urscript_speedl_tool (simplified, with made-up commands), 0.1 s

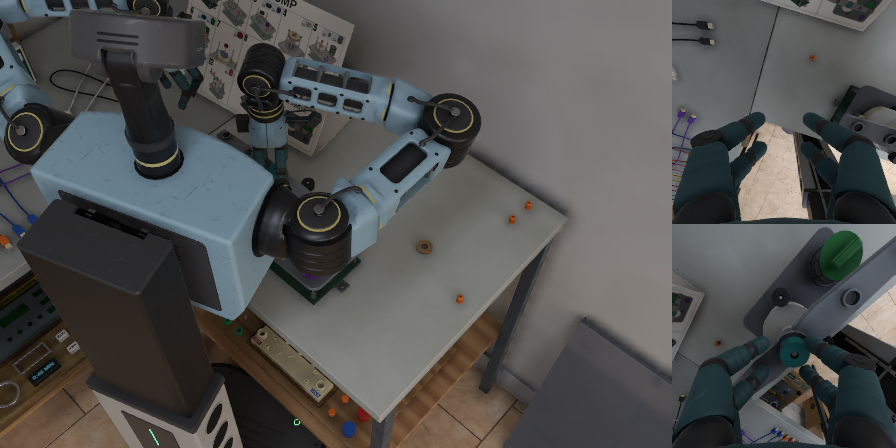R -117 1006 873, 1 100 -1, 3 -1 -100, 34, tips 19 -22 131, 19 28 132, -19 25 131, -19 -25 131. L -310 970 1021, 0 100 0, 92 0 -40, 38, tips 19 27 131, 19 -27 131, -19 -27 131, -19 27 131. Base. Camera 1230, 0 81 59, 100 0 0

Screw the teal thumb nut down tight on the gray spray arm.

right: speedl(in_tool([-0.052, 0.027, -0.004, 0.00, 0.00, 0.00]), a=5)
right: rq_move(179)
right: set_thumb([0.001, -0.012, -0.001])
right: set_index([0.000, 0.000, 0.000])
right: set_middle([0.000, 0.000, 0.000])
right: set_ring([0.000, 0.000, 0.000])
left: speedl(in_tool([-0.003, 0.003, -0.001, 0.00, 0.00, 0.00]), a=5)
left: rq_move(167)
left: set_thumb([0.000, 0.000, 0.000])
left: set_index([0.000, 0.000, 0.000])
left: set_middle([0.000, 0.000, 0.000])
left: set_ring([0.000, 0.000, 0.000])
set_base([0.000, 0.000, 0.00])
